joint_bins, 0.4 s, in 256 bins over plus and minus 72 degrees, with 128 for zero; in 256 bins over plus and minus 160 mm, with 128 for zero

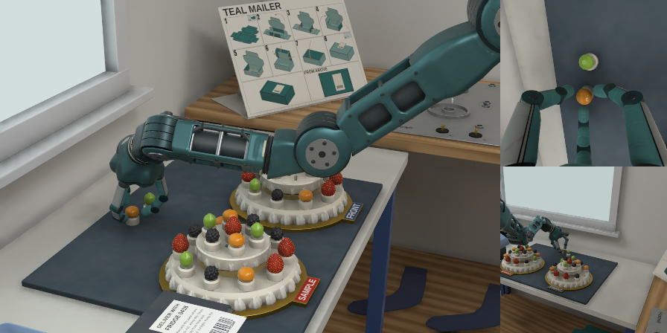R joints -30 44 53 -50 -61 -118, 671 213 45, 32 -12 -94, -88 33 -34, 36, tips 0 -26 152, 23 13 152, -23 13 152. Torso joints 678. Base. Camera -253 1100 684, 54 -74 -40, -81 -59 1

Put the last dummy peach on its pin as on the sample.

128 128 127 128 129 129 52 128 131 128 125 127 128 131 127 128 128 128 128 128
